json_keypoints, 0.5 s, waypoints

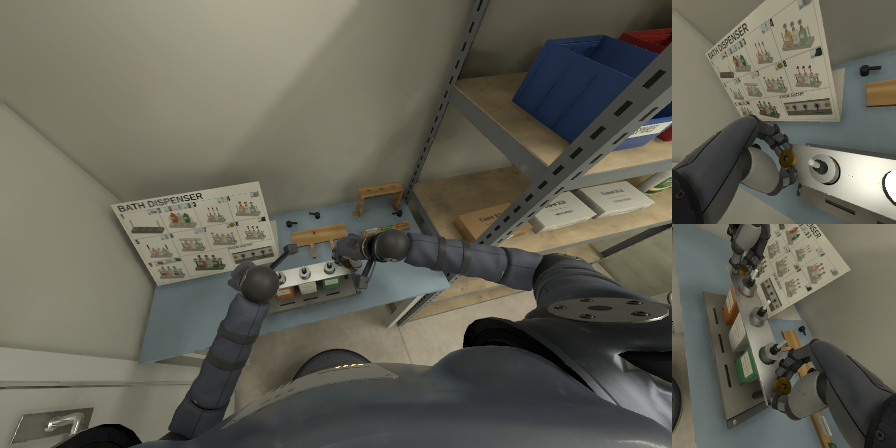R 396 -116 138, 0 -1 -100, 74 68 -1, 24, tips 16 26 124, 24 65 125, 7 66 125, -10 40 66, -22 39 59. L 399 143 137, 0 -1 -100, -77 -63 1, 23, tips 15 -28 124, 24 -67 126, 6 -66 125, -10 -40 66, -22 -39 60. Base. Camera 121 -17 763, 56 -13 -82, -23 -97 0
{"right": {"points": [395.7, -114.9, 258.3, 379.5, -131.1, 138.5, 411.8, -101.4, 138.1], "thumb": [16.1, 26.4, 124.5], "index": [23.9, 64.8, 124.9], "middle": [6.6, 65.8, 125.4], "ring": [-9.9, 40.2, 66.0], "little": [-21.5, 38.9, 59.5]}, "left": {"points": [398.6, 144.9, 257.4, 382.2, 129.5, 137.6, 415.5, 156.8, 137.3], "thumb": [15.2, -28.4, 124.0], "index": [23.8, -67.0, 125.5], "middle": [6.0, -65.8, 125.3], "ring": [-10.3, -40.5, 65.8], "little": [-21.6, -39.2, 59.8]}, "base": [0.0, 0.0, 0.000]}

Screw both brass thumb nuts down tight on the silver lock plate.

{"right": {"points": [397.2, -116.6, 259.4, 385.0, -121.1, 139.4, 409.6, -113.2, 139.4], "thumb": [16.4, 38.0, 122.0], "index": [23.3, 61.6, 124.0], "middle": [5.6, 62.5, 123.8], "ring": [-9.9, 40.2, 61.5], "little": [-21.0, 39.6, 55.1]}, "left": {"points": [399.4, 143.4, 258.1, 386.5, 140.8, 138.1, 411.6, 145.7, 138.0], "thumb": [16.1, -40.1, 120.9], "index": [22.9, -60.1, 123.5], "middle": [6.0, -60.7, 122.7], "ring": [-10.2, -40.5, 61.9], "little": [-20.1, -39.3, 55.8]}, "base": [0.0, -0.1, 0.000]}
